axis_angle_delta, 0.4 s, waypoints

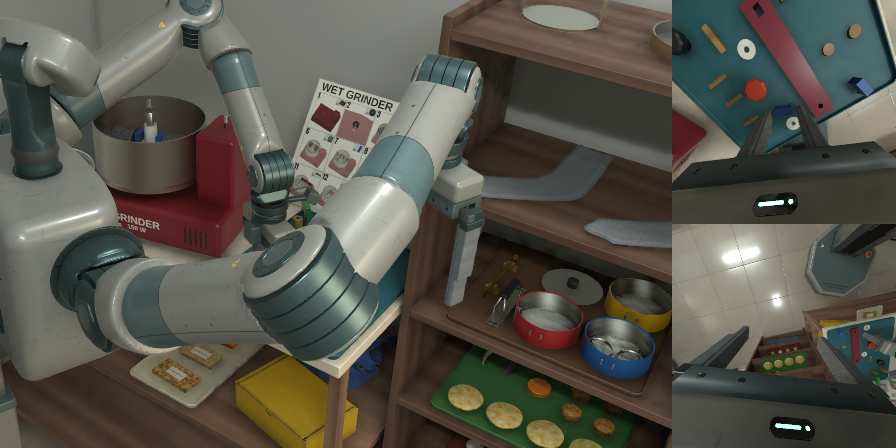R 401 -452 385, 0 0 -100, 0 100 0, 128. L 461 2 38, -1 0 -100, -8 -100 0, 46. Base. Camera -260 -1080 1012, 54 66 -53, 80 -60 7

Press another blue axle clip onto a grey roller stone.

right position: 0.0 0.0 0.0
left position: 0.0 0.0 -0.8; rotation: -0.20 -0.91 0.35 0.1
base: 0.0 0.0 0.0
